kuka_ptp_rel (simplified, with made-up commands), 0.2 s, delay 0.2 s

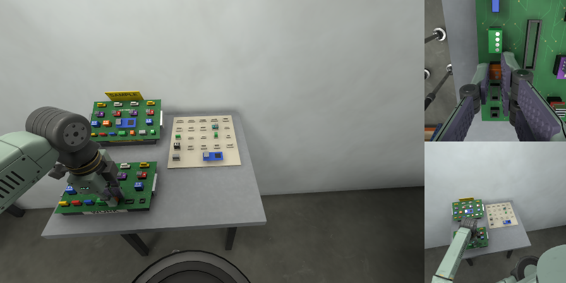R joints -95 101 80 130 75 91 -115, 540 169 60, 0 0 -100, 98 -20 0, 12. Torso joints 619. Base. Camera 233 -21 530, 67 -18 -72, -26 -96 0

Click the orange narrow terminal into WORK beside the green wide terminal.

PTP_REL {A1 0.18, A2 0.02, A3 0.08, A4 -0.11, A5 0.07, A6 -0.03, A7 -0.05}
GRIP(26.1)
